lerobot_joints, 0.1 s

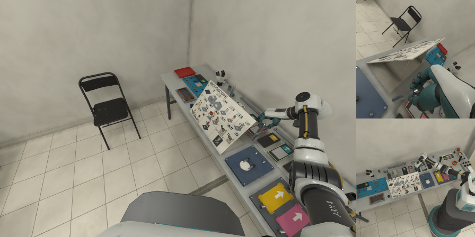R joints 41 33 62 59 -88 -61, 552 -420 215, 1 0 -100, 65 76 1, 12, tips 15 32 124, 24 58 126, 6 60 125, -10 43 56, -22 42 51. Torso joints 443. Base. Camera 70 2 783, 65 7 -76, 10 -99 0
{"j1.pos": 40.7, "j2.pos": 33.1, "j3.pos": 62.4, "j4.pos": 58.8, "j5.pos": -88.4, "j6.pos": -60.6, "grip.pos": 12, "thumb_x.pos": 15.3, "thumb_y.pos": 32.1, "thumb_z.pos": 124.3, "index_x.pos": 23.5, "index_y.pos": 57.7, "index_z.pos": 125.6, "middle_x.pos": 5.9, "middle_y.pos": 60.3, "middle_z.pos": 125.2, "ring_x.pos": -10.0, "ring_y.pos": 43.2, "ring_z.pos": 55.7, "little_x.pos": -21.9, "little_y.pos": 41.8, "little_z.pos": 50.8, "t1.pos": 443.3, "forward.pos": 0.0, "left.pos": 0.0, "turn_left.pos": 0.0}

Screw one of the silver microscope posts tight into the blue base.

{"j1.pos": 40.7, "j2.pos": 33.1, "j3.pos": 62.3, "j4.pos": 58.8, "j5.pos": -88.5, "j6.pos": -60.6, "grip.pos": 0, "thumb_x.pos": 16.7, "thumb_y.pos": 44.8, "thumb_z.pos": 120.3, "index_x.pos": 22.2, "index_y.pos": 51.0, "index_z.pos": 123.3, "middle_x.pos": 6.0, "middle_y.pos": 54.2, "middle_z.pos": 122.9, "ring_x.pos": -10.3, "ring_y.pos": 42.6, "ring_z.pos": 55.8, "little_x.pos": -21.5, "little_y.pos": 41.8, "little_z.pos": 50.7, "t1.pos": 443.3, "forward.pos": -13.5, "left.pos": -12.7, "turn_left.pos": 0.9}
